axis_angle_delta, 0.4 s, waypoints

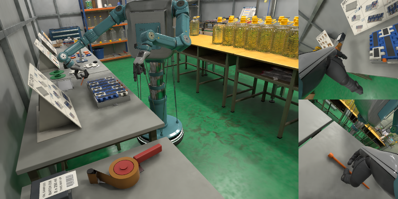R 374 -480 858, -1 0 -100, -50 87 0, 7, tips 18 31 106, 18 63 108, 7 43 74. L 603 120 996, 0 0 -100, -100 9 0, 72, tips 16 12 123, 15 -105 124, 7 -43 74. Base. Camera 1590 566 1365, -83 -34 -43, -34 94 -8

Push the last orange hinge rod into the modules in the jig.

right position: 0.0 0.0 -0.5; rotation: -0.98 -0.12 0.13 0.2; gripper: 0.7; thumb: 0.0 0.0 0.0; index: 0.0 0.0 0.0; middle: 0.0 0.0 0.0
left position: 0.0 0.0 0.0; gripper: 7.1; thumb: 0.0 -0.1 0.0; index: 0.0 0.0 0.0; middle: 0.0 0.0 0.0
base: 0.0 0.0 0.0
